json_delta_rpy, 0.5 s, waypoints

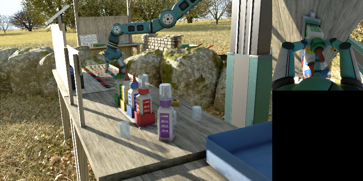R 552 -244 970, -26 7 -96, -92 28 27, 43, tips 0 -30 151, 25 15 151, -26 15 151. Base. Camera 967 1092 1250, -34 -90 -26, -93 37 -5

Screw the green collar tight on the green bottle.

{"arm": {"position": {"x": 0.0, "y": 0.2, "z": 0.1}, "rotation": {"roll": -0.1, "pitch": 0.1, "yaw": 1.8}, "grip": 0.31, "thumb": {"thumb_x": 0.0, "thumb_y": -2.4, "thumb_z": 0.4}, "index": {"index_x": 1.2, "index_y": 0.1, "index_z": 0.2}, "middle": {"middle_x": -1.1, "middle_y": 0.5, "middle_z": 0.1}}, "base": {"forward": 0.1, "left": 0.0, "turn_left": 0.0}}
